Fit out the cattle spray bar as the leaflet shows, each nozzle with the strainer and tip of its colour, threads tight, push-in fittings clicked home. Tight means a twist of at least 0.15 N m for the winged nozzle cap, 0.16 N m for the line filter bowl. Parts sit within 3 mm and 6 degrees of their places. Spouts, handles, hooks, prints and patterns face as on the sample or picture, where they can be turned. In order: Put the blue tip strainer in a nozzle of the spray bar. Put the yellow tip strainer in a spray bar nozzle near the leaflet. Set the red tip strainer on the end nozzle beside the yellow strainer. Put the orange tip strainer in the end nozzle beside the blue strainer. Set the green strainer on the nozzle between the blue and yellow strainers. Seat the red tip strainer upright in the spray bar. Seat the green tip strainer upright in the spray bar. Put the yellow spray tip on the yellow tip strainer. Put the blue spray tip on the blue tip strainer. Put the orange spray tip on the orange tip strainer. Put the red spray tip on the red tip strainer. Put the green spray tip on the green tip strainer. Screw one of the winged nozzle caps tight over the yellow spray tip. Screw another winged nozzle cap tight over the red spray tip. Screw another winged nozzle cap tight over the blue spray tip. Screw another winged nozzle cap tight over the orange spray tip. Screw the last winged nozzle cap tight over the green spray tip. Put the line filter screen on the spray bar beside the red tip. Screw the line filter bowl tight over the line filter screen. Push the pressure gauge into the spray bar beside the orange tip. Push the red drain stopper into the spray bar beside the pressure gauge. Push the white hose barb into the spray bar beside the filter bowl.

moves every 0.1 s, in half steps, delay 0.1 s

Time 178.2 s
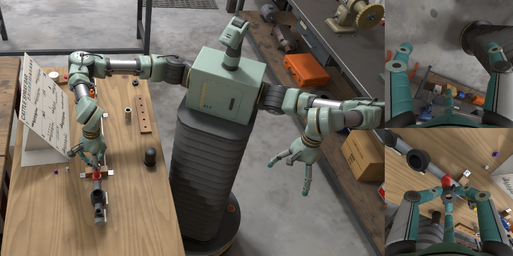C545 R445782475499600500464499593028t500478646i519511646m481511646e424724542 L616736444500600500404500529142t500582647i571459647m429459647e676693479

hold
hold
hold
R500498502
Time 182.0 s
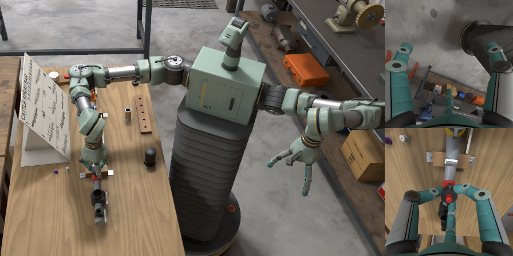C545 R446794475500600500598500479027t500479645i521506646m486516645e424737542 L616736444500600500404500529142t500582647i571459647m429459647e676693479

hold
Rt500512495i481495491m511483492
R500494502t500504499i493500498m504494498
Rt500499500i501500500m500501500
Rt500498500i502501500m498501500
Rt500497500i502502500m497501500
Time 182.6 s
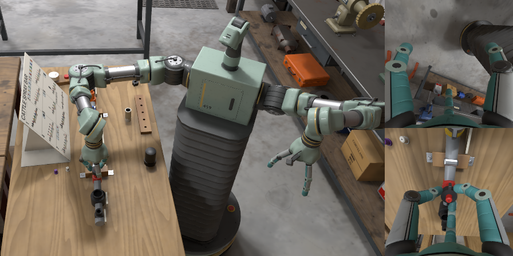C545 R446794475500600500598500478030t500477646i522506646m485518646e424737542 L616736444500600500404500529142t500582647i571459647m429459647e676693479

Ri502502500
R500496502
Rm498499500
hold
Rm497499500
R500494502t500498500i503502500m493500500
R500482502t500496500i502504500m491499500
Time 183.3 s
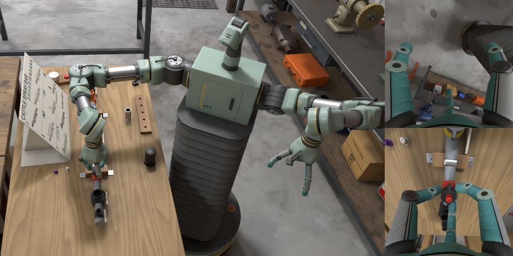C545 R446793475500600501598500478035t500475646i525508646m484519646e424737542 L616736445500600500404500529142t500582647i571459647m429459647e676693479

R500466502t500496500i502505500m490499500
R501444504500504500500t500497500i500505500m491497500
R502428516500506500500m494496501
R504430546500510500500m499497501
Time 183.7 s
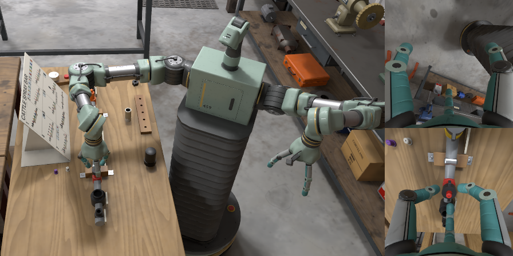C545 R446789475500600500597500478044t500471646i526513646m474518646e423735541 L616736444500600500404500529142t500582647i571459647m429459647e676693479

R506444583500514500500m502499501
R508468609500516500500t500499500
R509484621500518500500
R509494623500516500500
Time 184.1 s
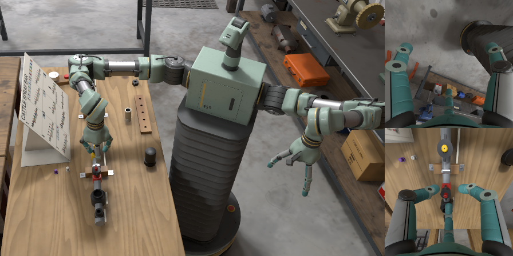C545 R446779486500600500595500470045t500470646i526515646m473516647e421731551 L616736444500600500404500530142t500582647i571459647m429459647e676693479

R511498621502516500500
R510500610502516500500
R509502596502514498500
R507508568500510498500
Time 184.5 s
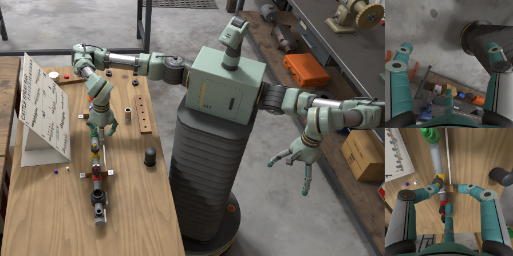C545 R448778507500600500592500461045t500469646i526515646m474516647e420732571 L616736445500600500404500529142t500582647i571459647m429459647e676693479

R503514540500506500500
R502512518
hold
hold
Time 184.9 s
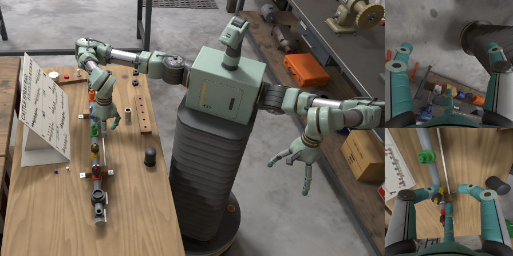C545 R448781516500600500590500456045t500469646i526515646m474516647e421733580 L616736445500600500404500529142t500582647i571459647m429459647e676693479

hold
hold
hold
hold
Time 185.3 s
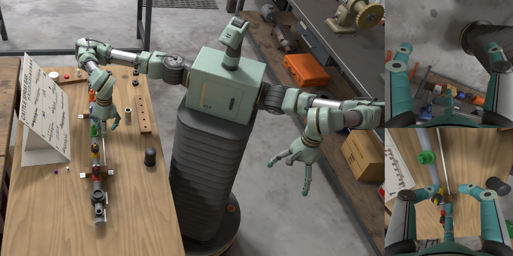C545 R448781516500600500590500456045t500469646i526515646m474516647e421733580 L616736445500600500404500530142t500582647i571459647m429459647e676693479

B497502496
B488507484
B475515467
B463522451
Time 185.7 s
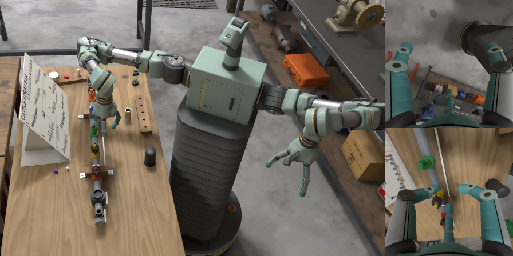C545 R449782521500600501589500454045t500469646i526515646m474516647e423733584 L614736444501600501405500532142t500582647i571459647m429459647e676693478

R513490513 B454527439
B450530433
B449531433
B454529438
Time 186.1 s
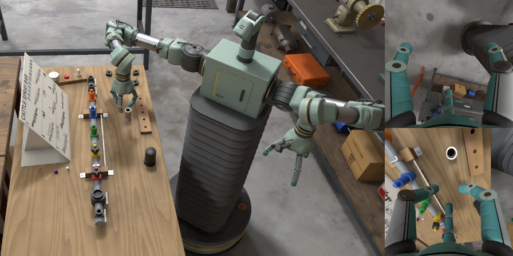C545 R463780560500600499579500438045t500469646i526515646m474516647e446733622 L612735455500600499413500549142t500582647i571459647m429459647e678694475

B462524448
B473517463
B485508480
hold
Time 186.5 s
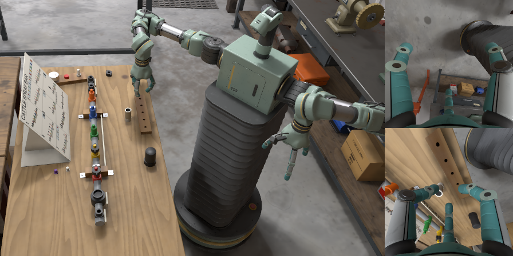C545 R478780584500600500570500428045t500469646i526515646m474516647e471733651 L611736459500600500420500560142t500582647i571459647m429459647e677693471

hold
hold
hold
hold
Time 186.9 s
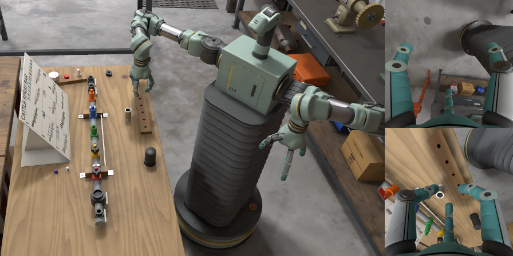C545 R476781584500600500569500428045t500469646i526515646m474516647e473733653 L608736459501600500420500561142t500582647i571459647m429459647e677693470

hold
hold
hold
hold
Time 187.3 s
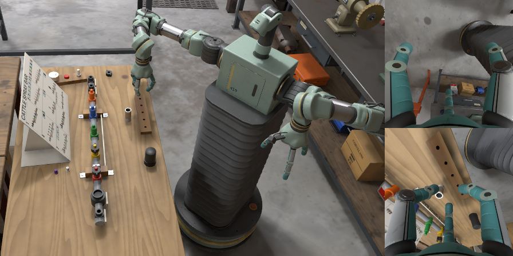C545 R477781585500600500569500428045t500469646i526515646m474516647e473733654 L610736460500600500420500561142t500582647i571459647m429459647e677693471

hold
hold
R503496503
R501486514500504500500
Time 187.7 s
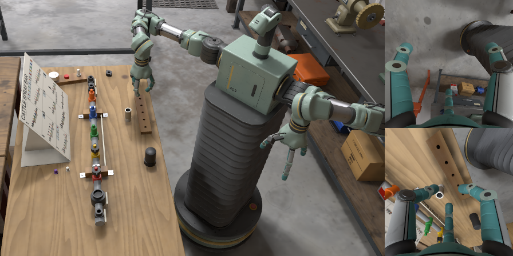C545 R477781584500600500569500428045t500469646i526515646m474516647e473733654 L609736459500600500420500561142t500582647i571459647m429459647e677693471

R498480529500508500500
R492482563500516500500
R487490595500520500500
R484494620500526500500
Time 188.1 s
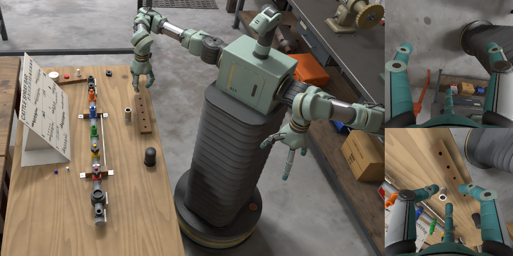C545 R475779591500600500565500424045t500469646i526515646m474516647e476732658 L610736459500600500420500561142t500582647i571459647m429459647e677693471

R484496629500526500500
R484500631500528500500
R484502629500526502500e596504583
R483508627502528502500e596502573
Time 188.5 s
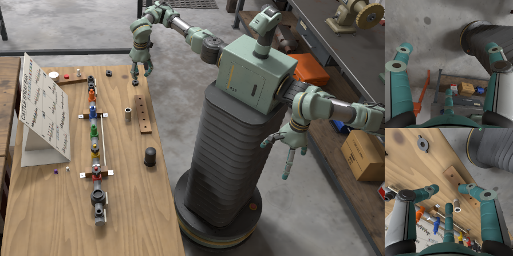C545 R472779613501600500552499414045t500469646i526515646m474516647e492732677 L610736460500600500420500561142t500582647i571459647m429459647e677693471

R483512625500528502500e594502561
R483520625502528500500e590498554
R483526625500526500500e586502546
R484538622500526500500e576508536
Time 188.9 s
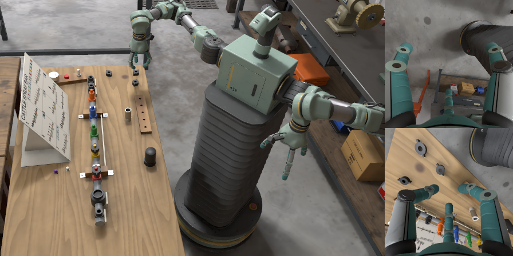C545 R469781635500600500537500407045t500469646i526515646m474516647e509733689 L610736459500600500420500561142t500582647i571459647m429459647e677693471

R485550616500526502500
R486568604502528502500
R489582589502528502500
R492592563502526502500e528546508
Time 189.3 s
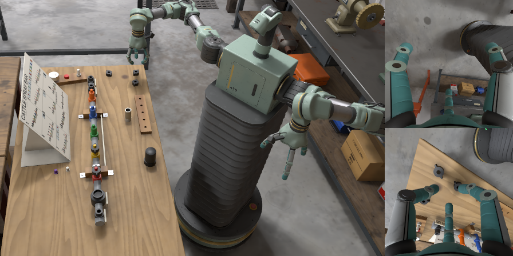C545 R465791655500600500521500402045t500469646i526515646m474516647e522735695 L610736459500600500420500561142t500582647i571459647m429459647e677693471

R497592540500522502500e517550502
R500572518500514500500e503544497
R501548506500508500500
R502522502
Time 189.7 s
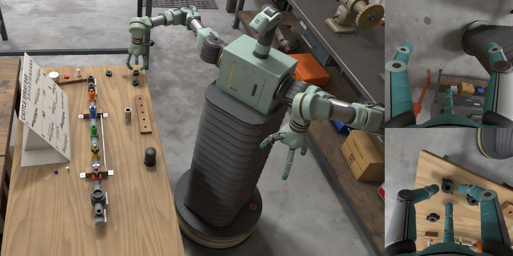C545 R464807662500600500509500400045t500469646i526515646m474516647e526743696 L609736459500600500420500561142t500582647i571459647m429459647e677693470

R502508500500502502500
hold
hold
hold
hold
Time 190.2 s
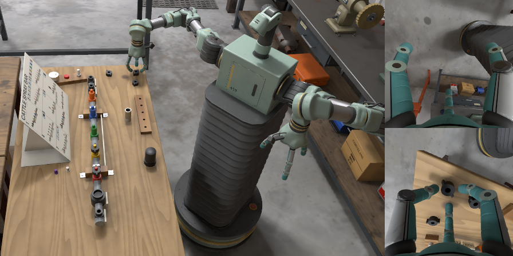C545 R464809662500600500508500400045t500469646i526515646m474516647e526745696 L610736459500600500420500561142t500582647i571459647m429459647e677693471

hold
R502496502
hold
R504496501
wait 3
R500510502
R498522502500500498500t500503500i498499500m502498500
R498532502t500502500i497498499m504497499
